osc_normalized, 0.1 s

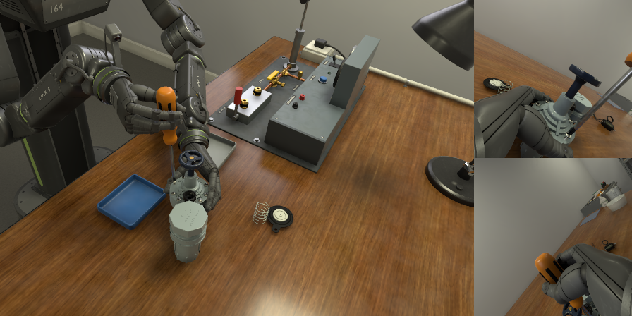R 573 -218 245, 91 41 -9, 42 -91 2, 9, tips 14 29 103, 20 52 105, 6 49 104, -8 37 47, -18 36 42. L 601 -222 70, 8 -95 -31, -100 -8 -1, 71, tips 11 1 104, 18 -87 105, 3 -79 107, -11 -77 103, -23 -77 90. Camera 840 -581 566, -29 69 -67, 87 49 12

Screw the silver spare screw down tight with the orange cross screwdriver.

[-0.001, -0.005, -0.001, 0.001, 0.000, -0.107, 1.00, 0.000, 0.000, 0.000, 0.000, 0.000, 0.000, 0.000, 0.000, 0.000, 0.000, 0.000, 0.000, 0.000, 0.000, 0.000, 0.000, 0.000, 0.000, 0.000, 0.000, 0.000, -0.39, 0.000, 0.000, 0.000, 0.000, 0.000, 0.000, 0.000, 0.000, 0.000, 0.000, 0.000, 0.000, 0.000, 0.000, 0.000]
